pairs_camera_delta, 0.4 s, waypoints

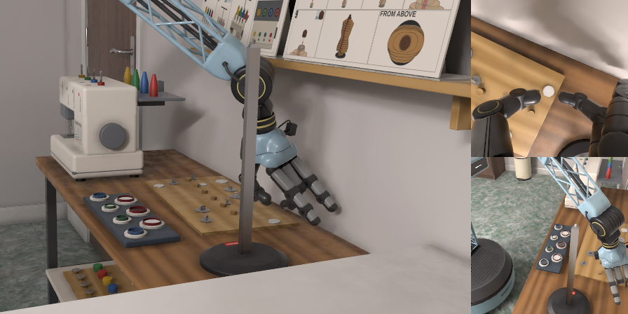R 86 101 1338, 18 90 39, 72 15 -68, 29, tips 0 -27 158, 30 123 159, 0 25 160, -30 125 157. Camera 418, 4 -98 -21

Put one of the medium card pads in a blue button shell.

position x=-1 y=+34 z=+7 rotation rx=-1.0 ry=-0.5 rz=+2.2 grip=+1 thumb thumb_x=+0 thumb_y=-1 thumb_z=+0 index index_x=+0 index_y=+2 index_z=-2 middle middle_x=+0 middle_y=+0 middle_z=+0 ring ring_x=+0 ring_y=+0 ring_z=+0
